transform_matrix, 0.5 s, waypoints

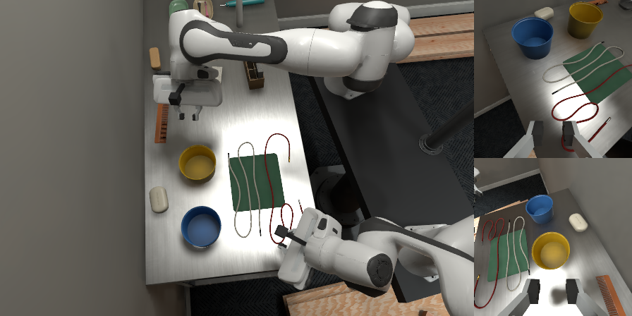R 699 -172 204, 20 71 -67, 91 -39 -15, 30. L 521 235 136, 50 -47 -73, -64 -77 6, 22. Camera 674 347 1087, -8 -37 -93, -97 25 -1
right matrix: 0.368 0.908 0.200 0.699 0.580 -0.393 0.714 -0.172 0.727 -0.147 -0.671 0.204; gripper: 0.030
left matrix: 0.583 -0.641 0.500 0.521 -0.438 -0.766 -0.471 0.235 0.684 0.056 -0.727 0.136; gripper: 0.022

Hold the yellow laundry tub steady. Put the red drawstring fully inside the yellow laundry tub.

right matrix: 0.182 0.957 0.224 0.757 0.602 -0.289 0.744 -0.121 0.777 -0.001 -0.629 0.136
left matrix: 0.521 -0.699 0.490 0.515 -0.508 -0.715 -0.480 0.235 0.686 0.002 -0.728 0.096
